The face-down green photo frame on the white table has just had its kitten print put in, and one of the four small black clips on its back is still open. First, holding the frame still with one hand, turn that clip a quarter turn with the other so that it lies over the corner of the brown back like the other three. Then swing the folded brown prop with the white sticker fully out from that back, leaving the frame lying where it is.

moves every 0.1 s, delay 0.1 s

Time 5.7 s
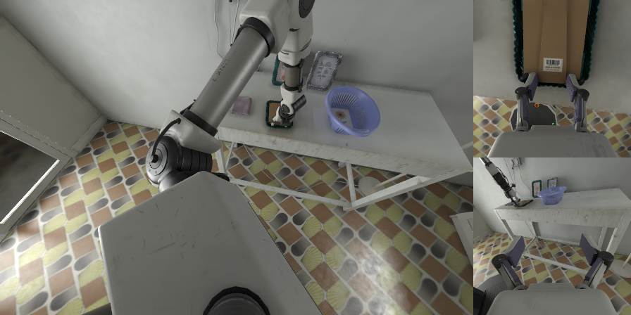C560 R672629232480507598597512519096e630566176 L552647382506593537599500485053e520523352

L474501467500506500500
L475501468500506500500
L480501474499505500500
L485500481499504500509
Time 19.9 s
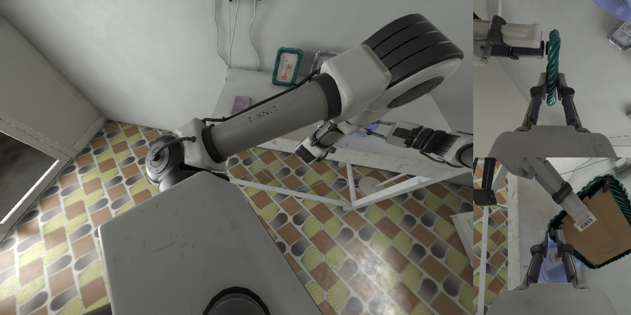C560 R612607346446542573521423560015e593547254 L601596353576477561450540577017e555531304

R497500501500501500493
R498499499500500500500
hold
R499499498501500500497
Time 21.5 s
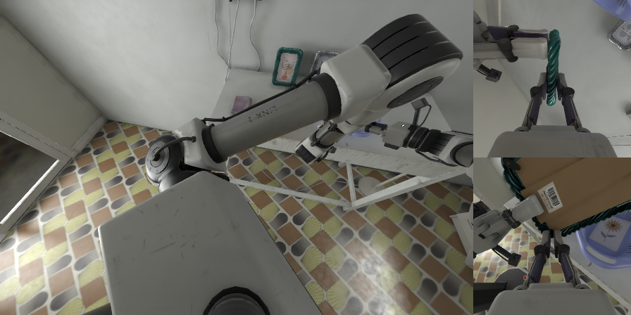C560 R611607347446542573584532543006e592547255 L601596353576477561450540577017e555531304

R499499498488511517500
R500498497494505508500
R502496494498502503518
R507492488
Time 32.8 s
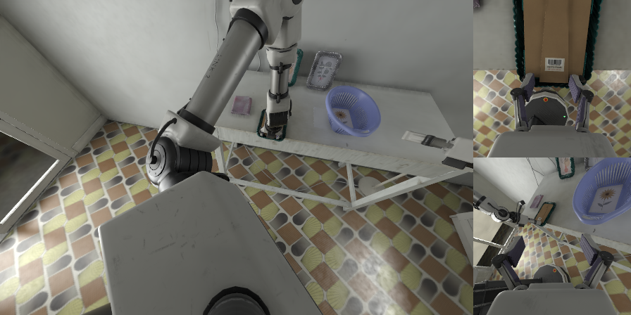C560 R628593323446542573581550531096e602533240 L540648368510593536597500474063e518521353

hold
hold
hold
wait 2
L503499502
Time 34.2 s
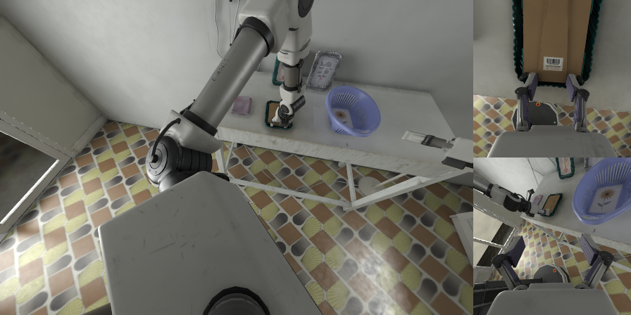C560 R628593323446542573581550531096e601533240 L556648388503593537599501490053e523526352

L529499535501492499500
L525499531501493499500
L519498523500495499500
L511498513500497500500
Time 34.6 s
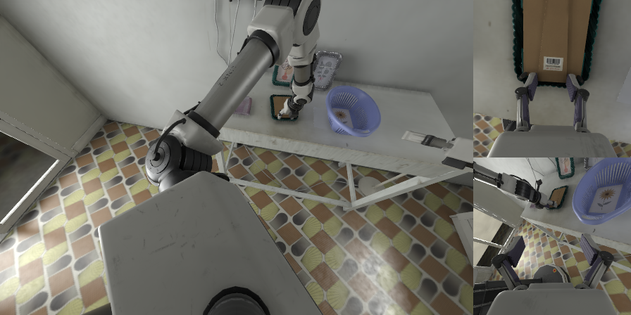C560 R628593323446542573581550531096e601533240 L566648400500593537600500499053e527533353

L505498505
hold
L499499499501500499500
hold
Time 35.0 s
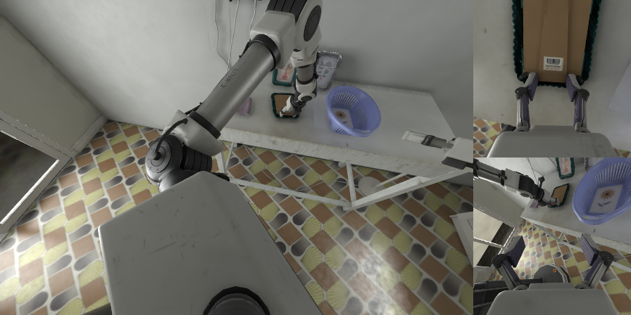C560 R628593323446542573581550531096e601533240 L567648401500593537600500500053e528534353

hold
L499488499
L499476500
L499465503
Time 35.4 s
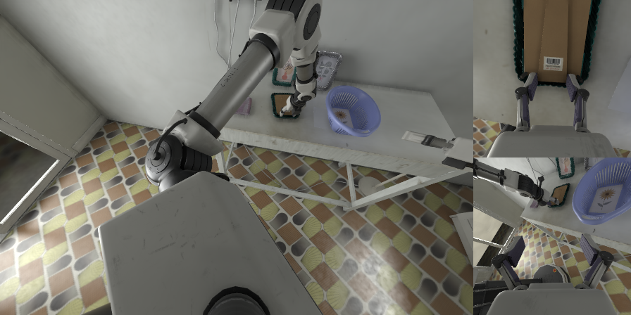C560 R628593323446542573581550531096e601533239 L567644402500593537600500501053e527531352

L498461507
L499459514
L499458521
L499460528
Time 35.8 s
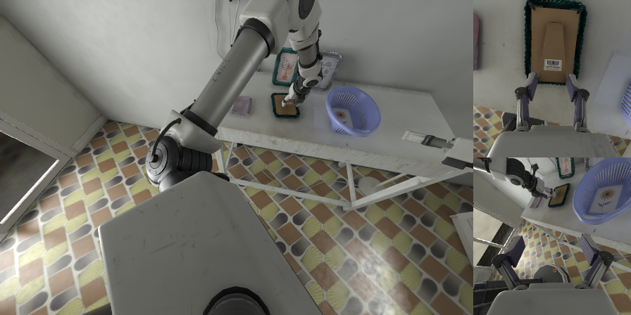C560 R628593323446542573581550531096e601533240 L567630407500593537600500500054e521524353

L499463533
L499469538
L499475539
L499482540
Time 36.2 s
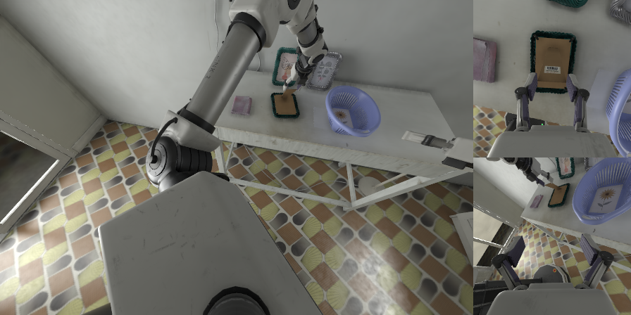C560 R628593323446542573581550531096e601533240 L567618421500593537600500500054e516524356

L499487539
L500492536
L499497529
L499499518
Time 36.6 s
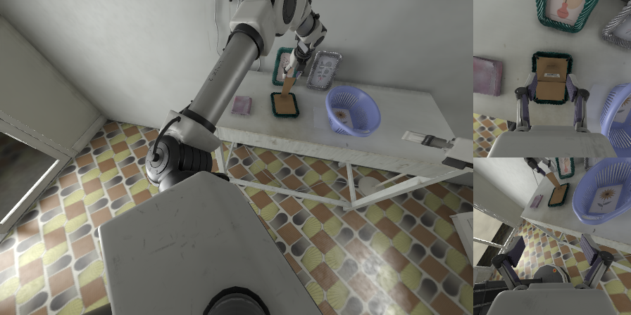C560 R628593323446542573581550531096e601533239 L567614434500593536600500500054e517533360

hold
hold
hold
L499500497501500500520
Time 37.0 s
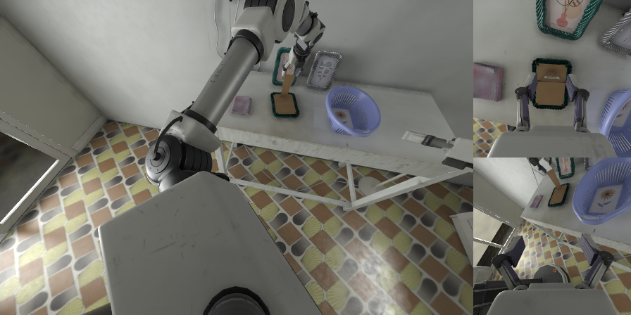C560 R628593323446542573581550531096e601533240 L567614437500593537600500500053e517534361

hold
hold
hold
L499497498500500500508
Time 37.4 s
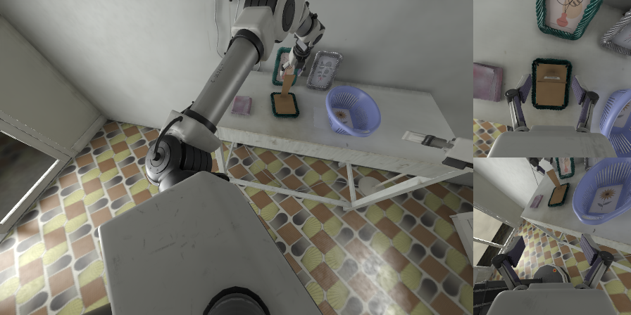C560 R628593323446542573581550531096e601533239 L567615437500593537600500500074e517534361

L499491496
R499499498 L499484493500500500510
L500476483
L500471472500500500505
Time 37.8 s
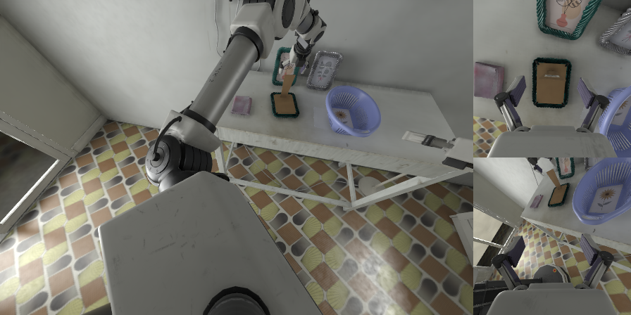C560 R628593323446542573581550531096e601533239 L567611434500593537600500500092e516530359

L500473458
L499480449
L499488444
L499493447
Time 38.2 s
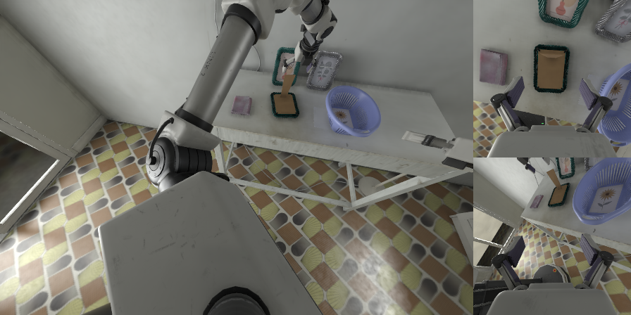C560 R628593323446542573581550531096e601533240 L567603418500592538600499500096e513516352

L499497457
L499499469
L499500482
hold
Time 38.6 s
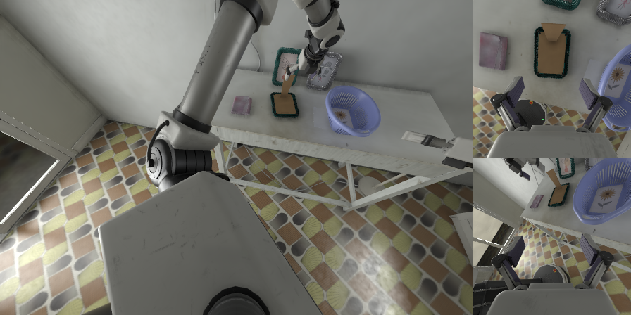C560 R628593323446542573581550531096e601533240 L567602406500593538600500500096e512509346

hold
hold
hold
hold
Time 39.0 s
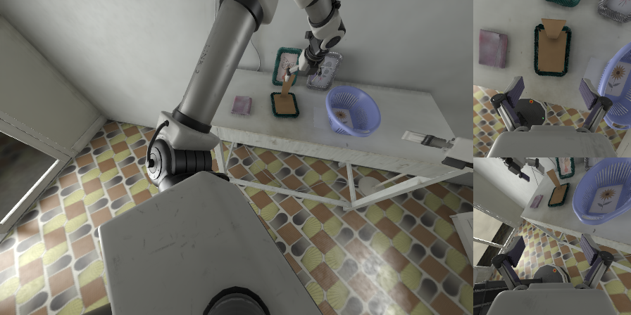C560 R628593323446542573581550531096e601533240 L567602406500593537600500500096e512509346

hold
hold
hold
hold
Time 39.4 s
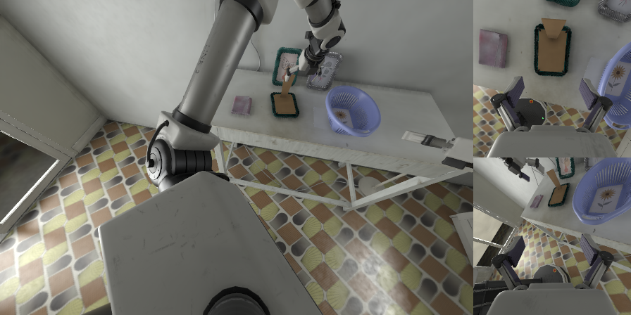C560 R628593323446542573581550531096e601533240 L567602406500593537600500500096e512509346

hold
hold
hold
hold
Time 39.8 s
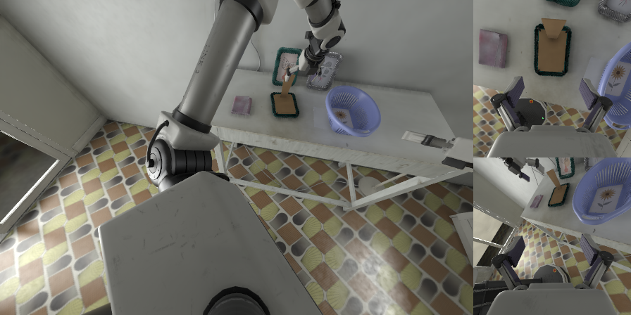C560 R628593323446542573581550531096e601533240 L567602406500593537600500500096e512509346

done
